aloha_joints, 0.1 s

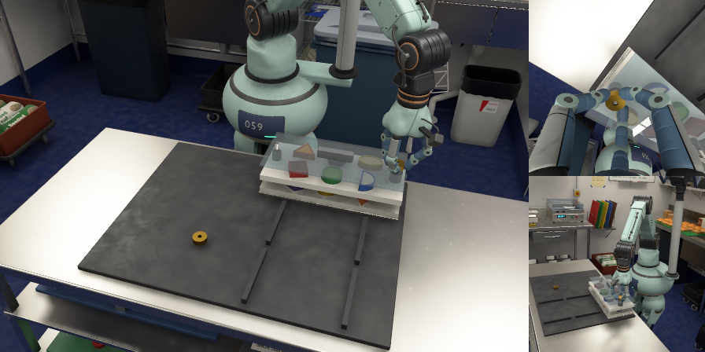R joints -46 35 87 -4 55 131, 390 399 116, 0 -1 -100, 13 -99 0, 21, tips 0 -20 145, 15 3 145, -10 17 145. Torso joints 314. Base. Camera 1254 361 711, -76 -23 -61, -29 96 0
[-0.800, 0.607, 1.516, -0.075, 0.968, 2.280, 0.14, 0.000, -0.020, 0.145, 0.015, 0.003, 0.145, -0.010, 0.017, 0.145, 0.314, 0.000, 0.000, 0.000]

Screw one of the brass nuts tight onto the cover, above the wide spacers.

[-0.806, 0.603, 1.518, -0.074, 0.969, 2.295, 0.04, 0.000, -0.001, 0.135, -0.012, 0.006, 0.132, 0.001, -0.018, 0.128, 0.314, 0.000, 0.000, 0.000]
